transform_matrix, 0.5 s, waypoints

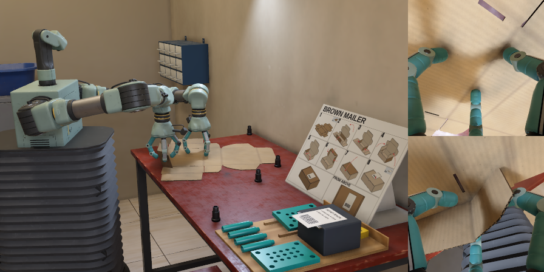R 449 -23 42, 0 0 -100, -80 -60 0, 53, tips 0 -35 136, 30 17 135, -30 17 136. L 584 155 17, 0 -1 -100, 50 87 -1, 82, tips 0 49 146, 43 -26 146, -42 -25 146. Base. Camera 627 -1773 604, -1 96 -26, 100 0 -3
right matrix: 0.602 -0.799 -0.001 0.449 -0.799 -0.602 -0.003 -0.023 0.002 0.002 -1.000 0.042; gripper: 0.053; thumb: 0.000 -0.035 0.136; index: 0.030 0.017 0.135; middle: -0.030 0.017 0.136
left matrix: -0.867 0.498 0.001 0.584 0.498 0.867 -0.008 0.155 -0.005 -0.006 -1.000 0.017; gripper: 0.082; thumb: 0.000 0.049 0.146; index: 0.043 -0.026 0.146; middle: -0.042 -0.025 0.146
base: 0.000 0.000 0.000

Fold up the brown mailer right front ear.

right matrix: 0.827 -0.562 -0.002 0.465 -0.562 -0.827 -0.003 0.018 0.000 0.004 -1.000 0.047
left matrix: -0.867 0.497 -0.001 0.583 0.497 0.867 0.001 0.156 0.002 0.000 -1.000 0.002; gripper: 0.080; thumb: 0.000 0.049 0.147; index: 0.042 -0.024 0.147; middle: -0.042 -0.024 0.147
base: 0.000 0.000 -0.001
